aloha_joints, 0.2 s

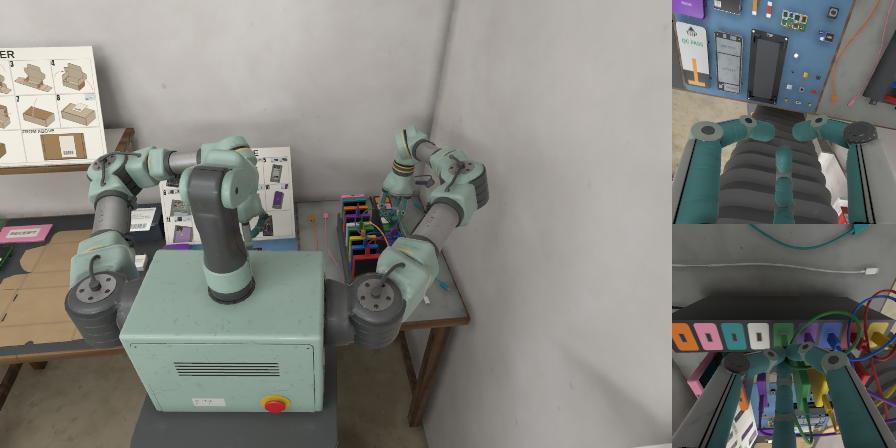R joints 100 39 -114 65 -97 95 15, 591 -331 177, -7 10 -99, -92 38 10, 0, tips 0 -6 146, 10 5 146, -6 4 145. L joints 91 22 -75 121 -128 129 11, 377 56 270, 0 0 -100, 74 -67 0, 22, tips 0 19 133, 17 -10 133, -16 -9 132. Torso joints 422. Base. Camera -402 -146 1002, 75 -1 -66, 0 -100 2
[1.595, 0.386, -1.303, 2.115, -2.226, 2.258, 0.196, 0.15, 0.000, 0.019, 0.133, 0.017, -0.010, 0.133, -0.016, -0.009, 0.132, 1.750, 0.687, -1.993, 1.127, -1.692, 1.657, 0.254, 0.00, 0.000, -0.006, 0.146, 0.010, 0.005, 0.146, -0.006, 0.004, 0.145, 0.422, 0.000, 0.000, 0.000]

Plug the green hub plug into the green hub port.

[1.595, 0.385, -1.304, 2.113, -2.226, 2.258, 0.195, 0.16, 0.000, 0.019, 0.133, 0.016, -0.009, 0.133, -0.016, -0.010, 0.132, 1.735, 0.685, -1.990, 1.121, -1.691, 1.645, 0.256, 0.00, 0.000, -0.004, 0.145, 0.006, 0.003, 0.144, -0.003, 0.002, 0.143, 0.422, 0.000, 0.000, 0.000]
